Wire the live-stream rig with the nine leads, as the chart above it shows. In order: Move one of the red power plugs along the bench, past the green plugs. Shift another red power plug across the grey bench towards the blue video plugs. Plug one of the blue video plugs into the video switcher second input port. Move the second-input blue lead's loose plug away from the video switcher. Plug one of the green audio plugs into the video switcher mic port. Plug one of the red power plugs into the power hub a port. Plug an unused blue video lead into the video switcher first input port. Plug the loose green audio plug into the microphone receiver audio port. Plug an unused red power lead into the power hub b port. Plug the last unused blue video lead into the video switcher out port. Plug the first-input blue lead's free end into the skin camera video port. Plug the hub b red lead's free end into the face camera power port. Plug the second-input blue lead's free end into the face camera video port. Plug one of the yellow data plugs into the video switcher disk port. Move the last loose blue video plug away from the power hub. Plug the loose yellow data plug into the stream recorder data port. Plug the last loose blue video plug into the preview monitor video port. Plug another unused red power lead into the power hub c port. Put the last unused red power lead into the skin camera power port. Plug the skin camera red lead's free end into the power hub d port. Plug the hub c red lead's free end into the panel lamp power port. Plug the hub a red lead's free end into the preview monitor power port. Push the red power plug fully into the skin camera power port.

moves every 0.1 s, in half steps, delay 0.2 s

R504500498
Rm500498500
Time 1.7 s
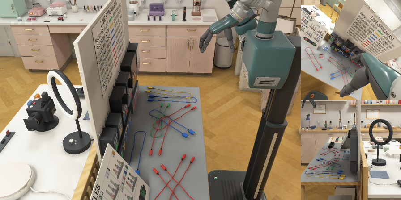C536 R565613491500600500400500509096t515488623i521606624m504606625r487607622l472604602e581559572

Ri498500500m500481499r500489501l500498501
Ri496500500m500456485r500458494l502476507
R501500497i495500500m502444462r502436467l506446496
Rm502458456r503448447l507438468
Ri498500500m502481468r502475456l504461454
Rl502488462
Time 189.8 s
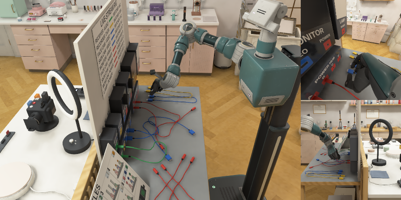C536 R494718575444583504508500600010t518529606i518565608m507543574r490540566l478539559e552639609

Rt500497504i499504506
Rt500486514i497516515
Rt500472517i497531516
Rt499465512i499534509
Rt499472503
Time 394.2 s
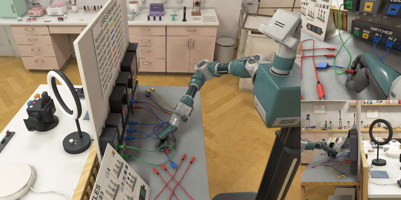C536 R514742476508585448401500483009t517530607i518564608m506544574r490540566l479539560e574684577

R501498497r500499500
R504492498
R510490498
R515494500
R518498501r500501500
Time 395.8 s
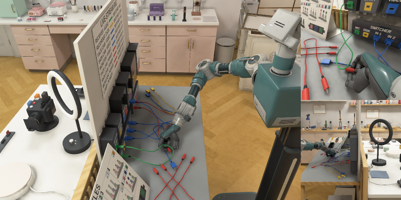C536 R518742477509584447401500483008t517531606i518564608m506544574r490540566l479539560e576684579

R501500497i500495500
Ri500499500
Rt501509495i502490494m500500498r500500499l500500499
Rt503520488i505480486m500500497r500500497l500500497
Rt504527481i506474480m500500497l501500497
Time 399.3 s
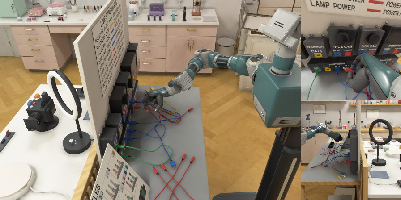C536 R494695501462583460417488554000t519536607i519557609m506545562r490543556l478542550e571668582

R501498497508538503500t502522485i504478484e458504457
R503498497507538501500t503524483i505476482e456486456
R503498497507538501500t503527480i506475479e454470456
R503498497507538501500t503528479i506474478e454464452
R503498497507538501500e456460451
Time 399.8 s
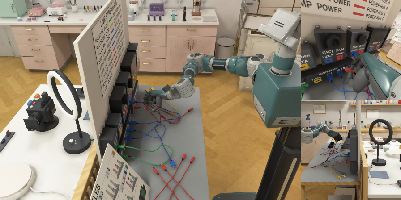C536 R492694502450583478438483576000t519536606i519556609m506545562r490543556l478542550e560669571

R504498494507536501500e459456448
R503500492508536499500e457416442
R501500493508538499500
R501496497508540499500e467390425
R503496497506538498500
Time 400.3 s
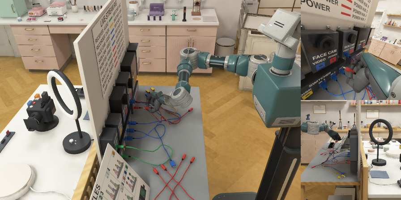C536 R492694502445584504470476593000t518536606i519557609m506545562r490543556l478542550e548655557

R501498497506538498500
R495506498506536498500e486450426
R474518500506528498500e489468431
R455530501503518497500e490488439
R447528503e492502454
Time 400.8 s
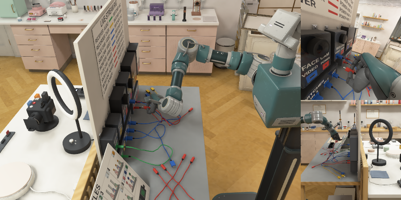C536 R491695503451583527503471596000t518536606i518557609m506545562r490543556l478542550e542634537

R453516502500502500500e494512474
R475506502e495514489
Rt503525481i506475479e498506496
Rt502522485i505478483m500501499r500501499
Rt502518488i504481487m500501498r500501498l500501499
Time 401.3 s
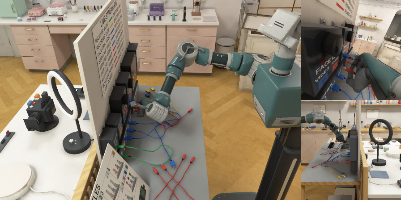C536 R480700504454583530508470595000t518536606i518557609m506545562r490543556l478542550e540633528

Rt501514491i503485490
Rt501513492i503486491m501500500r499500500
Rm500500501l500499501
hold
hold
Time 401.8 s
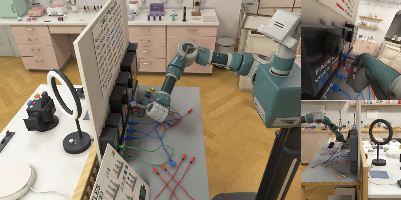C536 R480700504453583530508470595000t518536607i519556609m507546561r490544554l478543549e540633528

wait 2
R484508504500500496500
R470516510499500492500
R469512509
R477502503499500498500
R485498500
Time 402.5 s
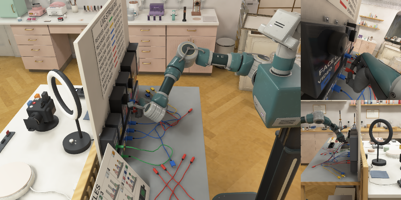C536 R477702506456585530507470595001t518535607i518556609m506546562r489544555l477542550e540635527

R488498498
R495496498
R498494496
R498492494
R498492494t501516491i503485490m500499501r500500501
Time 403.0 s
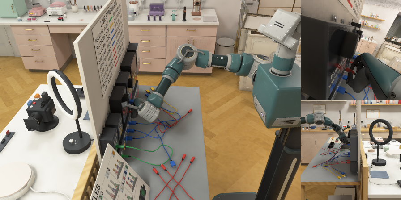C536 R472703506457585530507470595001t518535606i518556609m506546562r489544555l477542550e539636525

R500490494t502518489i504482488
R497492493501498502500t503521487i505480485
R492494492501494513500t503523484i505477482l501500500
R488496492501492523500t504526481i506475479
R491496493501494519500t504528479i507474477
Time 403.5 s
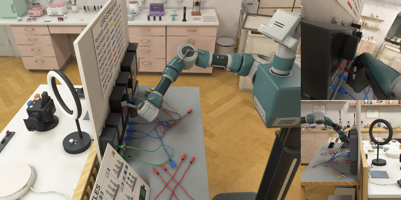C536 R472701506457585530507470595000t518536607i518557609m506545562r489543556l477542550e539636524

hold
Ri507473476
hold
hold
R491496493502494514500
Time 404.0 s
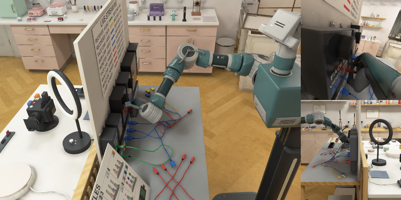C536 R470701505447580529507470595000t516537606i518558609m506545562r489543556l478542551e539636525

R485498491503490527500
R483498490502490525500
R481496491501492519500t507524481i508470475
R476496490501496513500t507524480i508470476
R475496491
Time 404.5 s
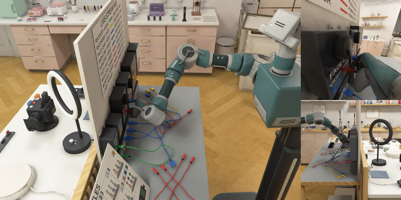C536 R469701505438573528507470595000t515539606i518560609m506545562r489543556l478542551e539637525

R477498492
R482498492
hold
hold
R491498495t506521485i507470479m500500501r500499501l500499501
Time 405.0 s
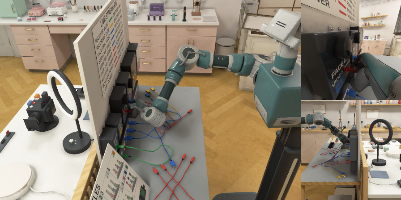C536 R468701505433569527508470595000t515540604i518562609m506545562r489543556l478542550e539638524

R500498496t504510494i504481489m500499505r500498504l501498503
R503500497t503495500i501497497m500498508r500498507l501498507
R502496495t502490502i500503498m500499506r500498508l501499505
R510478492t502488503i500504499m500500505r500499507l500499503
R523460493t501492502i500504499m500501507r500499506l500500502
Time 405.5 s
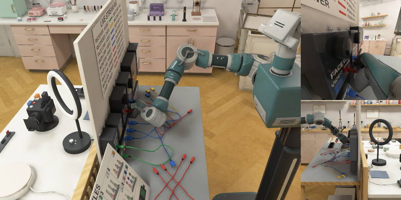C536 R468701505432569527508470595000t517538604i518561608m506543568r490541561l478540555e539637525

R543448495t500498501i500502500m500500505
R560446493t500501500i499500500r500500501l501500502
R566456477i500499500r500500499
R561468459m500500499
R549484447i500499500l500500501
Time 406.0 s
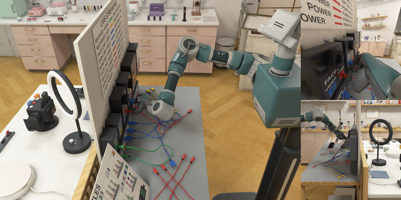C536 R477690503432569526507470595010t518529607i517566608m506543575r490540567l478539558e541629529

R535494444500500500500
R520500464
hold
hold
hold
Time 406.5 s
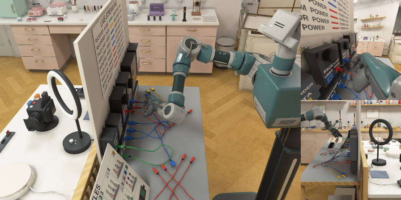C536 R487687492432569526507470595009t518530607i518565608m506543574r490540566l478539559e541626524

hold
Rt500497504i499504506
Rt500486513i497516515
Rt502471517i497531516
Rt499466512i499535509
Rt499472503
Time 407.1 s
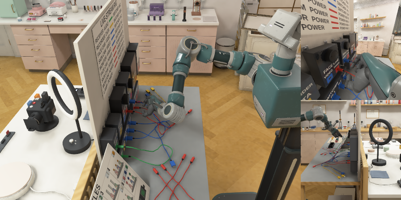C536 R487687493432569526507470595016t518526612i516570615m506543574r490540566l478539559e541626524

Rt496485499
Rt498493499
hold
Ri500502499
R504500498500498500500t500503501i500497501
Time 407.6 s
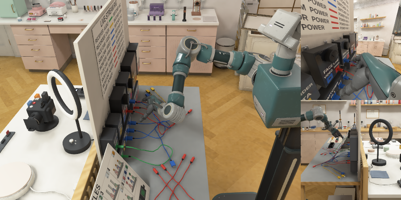C536 R487687493432569526507470595070t515488623i515603624m506543574r490540566l478539559e541626524

R504498498498490501500t500508502i500492501
R503498501497480499500t500511501i500488500
R502498504497472497500t500511501i500490500
R502498506495468498500t499510500i500490500
R502498506495464498500t499510500i500489500
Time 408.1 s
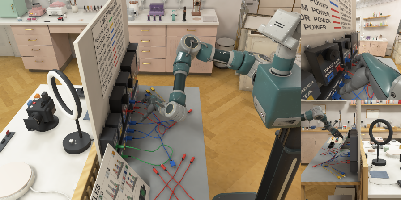C536 R487687493431569520499471596059t516495625i515594626m506543574r490540566l478539559e542625527

R503498503494464496500t500510500i500489500
R504496500494464496500t500510500i500490500
R506492498496464495500t500509500i500488500
R511490495496464495500t500509500i500494500
R516488491496464495500t500509500i500494500
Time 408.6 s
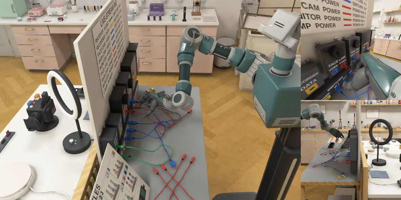C536 R487687493431572494468477592035t515510625i515578626m506543574r490540566l478539559e546620541

R521488487496462495500t500509500
R524490484496462495500t501510498i502485497m500500499r500500499l501500499
R526496480496464495500t500501500i500498500m500500501l501500500
R528504478498464494500t500501500m500500501
R528514478498464494500
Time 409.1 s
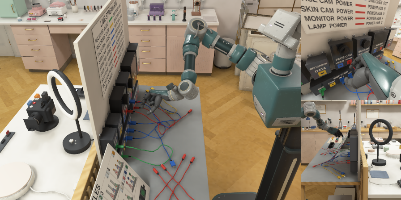C536 R491685490440574469438482577016t515524625i516567625m506543574r490540566l478539559e554616555

R528526478498464494500
R529538477500464494500e511550547
R529544477500464494500e511572552
R528546478500464494500e513576553
R527546476500462494500e514562540
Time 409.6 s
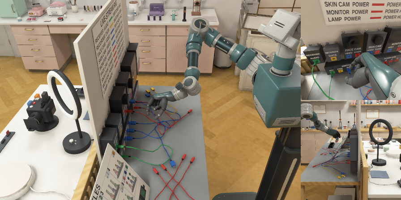C536 R499690483458576451416487552016t515525625i515568626m507543575r490540566l479539559e558622566

R527546476500462494500e514554529
R528548473500464494500e513558525
R528546473501464493500e512558523
R529546475501464493500e509550516
R527546476502464495500e506542510
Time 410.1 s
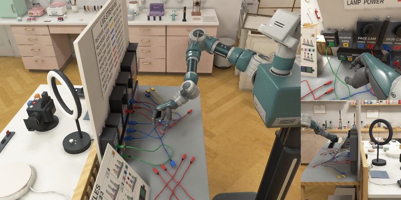C536 R507703477481578440403493521016t515525625i515568626m507543575r490540566l479539559e561638575

R528548473502462495500e501540502
R527552471502464495500e496536495
R523550471502468495500e488526488
R519554473503478497500e487536484
R514550477501490497500e493544488
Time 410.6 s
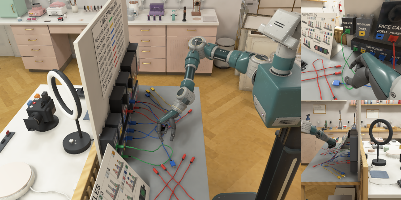C536 R515715471506580440401498487016t515525625i515568626m507543575r490540566l479539559e562650576

R509530485e496532491
R504510494e498510496
hold
hold
R506518484
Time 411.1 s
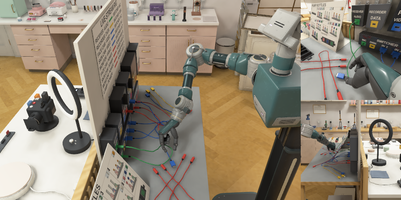C536 R518725466514580441403500477016t515525625i515568626m507543575r490540566l479539559e559657573

R511536469501502502500e495552483
R512550467e500574478
R511550474500504500500e507570486
R507542486e513562490
R504532494e516548498
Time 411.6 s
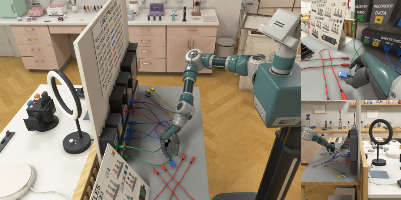C536 R519730462513580441402500478016t515525625i515568626m507543575r490540566l479539559e559666570

R502518499e511526500
hold
hold
R501504497502502499500t498503500i499497500
R503502497t499505500i500494500
